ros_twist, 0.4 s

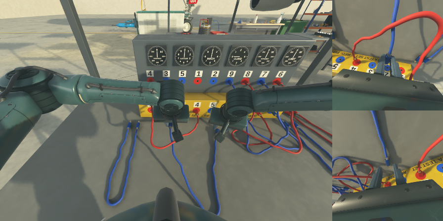R 466 -221 66, 40 -14 -91, 34 94 0, 31. L 462 -16 96, 43 -2 -90, 3 100 0, 14. Base. Head 0 40. Camera 115 0 449, 77 0 -64, 0 -100 0

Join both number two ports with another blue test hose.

right_twist: {linear: {x: 0.005, y: -0.002, z: -0.016}, angular: {x: 0.00, y: 0.00, z: -0.02}}
right_gripper: {position: 0.031}
left_twist: {linear: {x: 0.000, y: 0.000, z: 0.000}, angular: {x: 0.00, y: 0.00, z: 0.00}}
left_gripper: {position: 0.000}
cmd_vel: {linear: {x: 0.000, y: 0.000}, angular: {z: 0.000}}
head: {pan: 0.00, tilt: 0.00}
